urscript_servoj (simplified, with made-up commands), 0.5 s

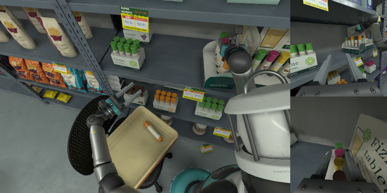R joints 36 26 -4 127 -12 -107 -152, 481 -358 1086, 72 -56 -40, -61 -79 0, 44. L joints 43 34 -31 66 -42 68 -87, 528 84 1000, 22 -97 9, -97 -22 -1, 47. Torso joints 200. Camera 105 174 1600, 51 -15 -85, -46 -88 -11
right: servoj([0.6303, 0.4544, -0.0719, 2.2109, -0.2106, -1.8588, -2.6462])
right: rq_move(114)
left: servoj([0.7513, 0.5906, -0.5459, 1.1432, -0.7268, 1.1792, -1.5236])
left: rq_move(106)
set_torso([0.200])

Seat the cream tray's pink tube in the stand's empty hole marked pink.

right: servoj([0.6859, 0.3580, -0.2782, 2.2161, -0.3424, -1.8043, -2.6008])
